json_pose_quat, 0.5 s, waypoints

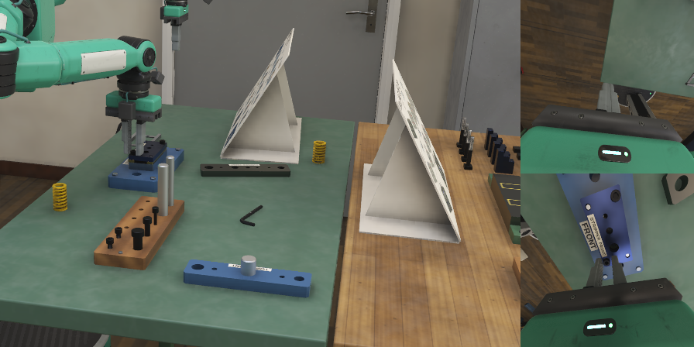R 358 -371 70, -1 0 -100, 91 -41 -1, 18. L 481 262 182, 0 0 -100, -30 -96 0, 0. Base. Camera 363 -1947 582, 16 93 -34, 99 -16 5
{"right": {"position": [0.358, -0.371, 0.070], "rotation": [0.003, -0.840, -0.543, 0.001], "gripper": 0.018}, "left": {"position": [0.481, 0.262, 0.182], "rotation": [0.001, 0.989, -0.149, 0.001], "gripper": 0.000}, "base": [0.000, 0.000, 0.000]}

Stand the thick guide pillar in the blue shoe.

{"right": {"position": [0.357, -0.371, 0.190], "rotation": [0.002, -0.839, -0.544, 0.000]}}
